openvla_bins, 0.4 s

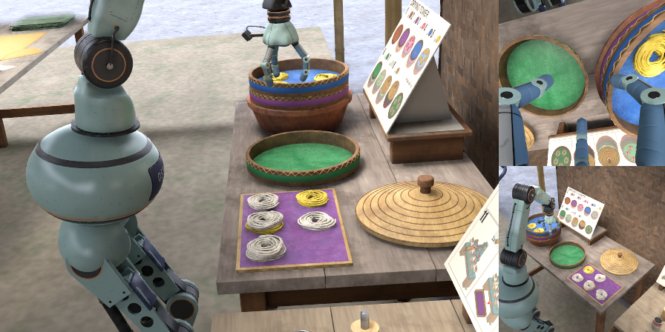R 90 -239 1819, 8 92 39, 68 -34 65, 89, tips 0 -52 147, 45 26 146, -45 26 146. Base. Camera 690, -8 -92 -38

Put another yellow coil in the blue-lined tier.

135 172 67 126 103 117 159 128 128 128 128 128 128 128 128 128 128 128 128
